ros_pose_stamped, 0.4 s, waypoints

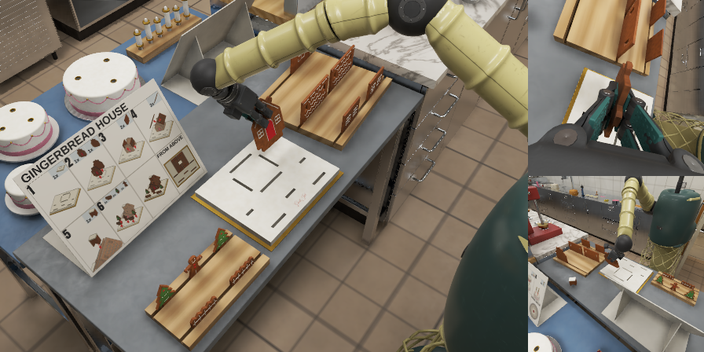R 816 12 151, -17 -58 -80, -94 -16 31, 7. Camera 65 692 1082, 48 -44 -76, -68 -73 -1
pose: {position: {x: 0.8158, y: 0.0121, z: 0.1505}, orientation: {x: 0.752, y: -0.578, z: 0.115, w: 0.295}}
gripper: {position: 0.0070}

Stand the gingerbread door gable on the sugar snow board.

pose: {position: {x: 0.7491, y: 0.0899, z: 0.1373}, orientation: {x: 0.749, y: -0.572, z: 0.074, w: 0.326}}
gripper: {position: 0.0080}
